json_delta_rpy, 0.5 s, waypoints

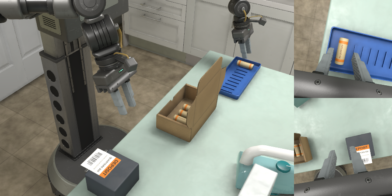R 568 -365 274, 34 2 -94, 7 -100 0, 30. L 601 406 76, 34 2 -94, 7 -100 0, 40. Base. Camera 1031 -893 863, -47 62 -62, 80 60 0

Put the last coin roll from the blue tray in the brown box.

{"left": {"position": {"x": 0.5, "y": -0.7, "z": -45.3}, "rotation": {"roll": 0.2, "pitch": -0.2, "yaw": 0.1}}, "base": {"forward": -0.1, "left": 0.0, "turn_left": 0.0}}
